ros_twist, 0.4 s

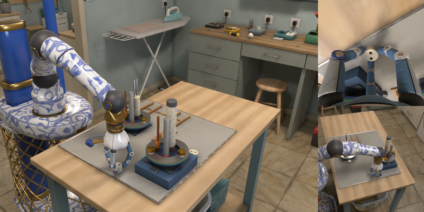R 585 -98 860, -1 -1 -100, -49 87 0, 31, tips 0 -24 146, 20 12 146, -20 12 146. Base. Camera 1227 -717 1538, -53 72 -45, 80 60 1

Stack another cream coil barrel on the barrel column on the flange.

twist: {linear: {x: -0.005, y: 0.009, z: 0.063}, angular: {x: 0.00, y: 0.00, z: 0.00}}
gripper: {position: 0.017}
thumb: {thumb_x: 0.000, thumb_y: 0.000, thumb_z: 0.000}
index: {index_x: 0.003, index_y: 0.000, index_z: 0.002}
middle: {middle_x: -0.003, middle_y: 0.003, middle_z: 0.002}
cmd_vel: {linear: {x: 0.000, y: 0.000}, angular: {z: 0.000}}
